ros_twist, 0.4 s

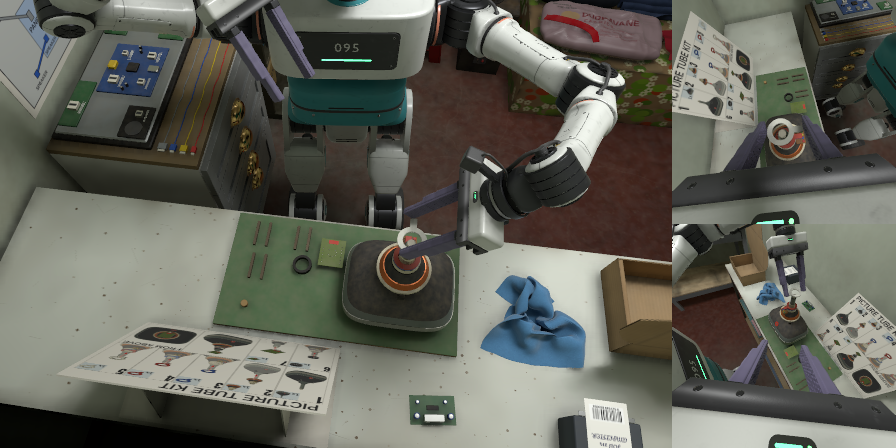R 309 -89 415, 45 50 -73, 74 -67 0, 60. L 523 116 297, -7 -60 -80, -99 13 -1, 66. Base. Camera 866 11 1017, -44 -3 -90, -3 100 -1

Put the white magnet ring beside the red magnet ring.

right_twist: {linear: {x: 0.000, y: 0.000, z: 0.000}, angular: {x: 0.00, y: 0.00, z: 0.00}}
right_gripper: {position: 0.060}
left_twist: {linear: {x: -0.007, y: 0.003, z: -0.104}, angular: {x: 0.00, y: 0.02, z: 0.02}}
left_gripper: {position: 0.056}
cmd_vel: {linear: {x: 0.000, y: 0.000}, angular: {z: 0.000}}
